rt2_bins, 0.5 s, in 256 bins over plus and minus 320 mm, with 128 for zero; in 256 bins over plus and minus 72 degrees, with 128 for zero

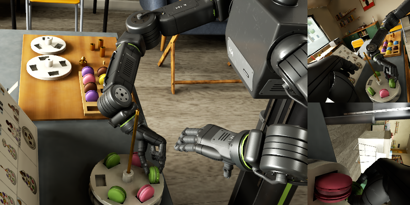R 367 179 68, -2 71 -71, -100 -2 1, 11, tips 13 23 105, 12 55 106, 5 37 56, -8 35 50, -18 34 45. L 336 376 298, -3 -36 -93, -66 71 -25, 81, tips 13 10 103, 18 -89 104, 3 -90 105, -11 -90 102, -24 -88 86. Base. Camera 616 906 804, -24 -79 -57, -97 19 14

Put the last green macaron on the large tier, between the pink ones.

0 128 128 127 128 128 128 255 128 128 128 128 128 128 128 128 129 128 128 128 128 128 128 128 128 128 128 128 128 0 128 128 128 128 128 128 128 128 128 128 128 128 128 128 128 128 128 128
